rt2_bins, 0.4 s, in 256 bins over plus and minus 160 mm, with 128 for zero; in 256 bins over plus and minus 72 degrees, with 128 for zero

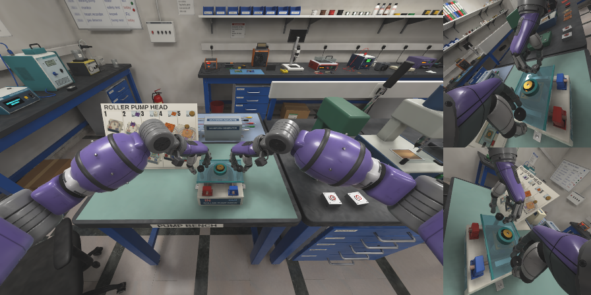R 495 -66 125, -1 1 -100, 71 71 0, 14, tips 9 32 123, 25 58 124, 6 64 125, -10 43 56. L 498 81 127, 1 0 -100, -71 70 0, 35, tips 15 -22 124, 24 -71 126, 7 -72 125, -10 -41 66. Base. Head 0 41. Camera 133 0 546, 75 0 -66, 0 -100 0

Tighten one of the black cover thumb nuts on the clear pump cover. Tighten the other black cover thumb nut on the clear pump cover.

0 126 130 127 129 129 129 255 129 128 128 128 128 128 128 128 128 128 128 128 128 128 128 128 128 128 162 128 128 128 128 128 128 128 128 128 128 128 128 128 128 128 128 128
